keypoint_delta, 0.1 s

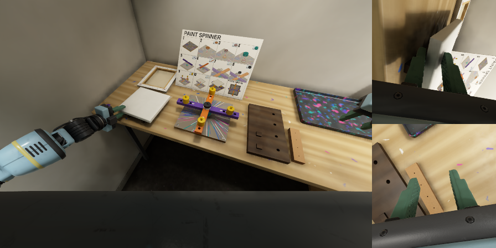R 540 315 248, 27 90 35, 78 1 -62, 44. L -321 468 443, 38 36 85, 14 -93 34, 24. Base. Head 0 53. Camera 505, 0 80 60, 100 0 0

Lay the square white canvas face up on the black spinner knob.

R500500500 L500503497498503496506460515 B500500500
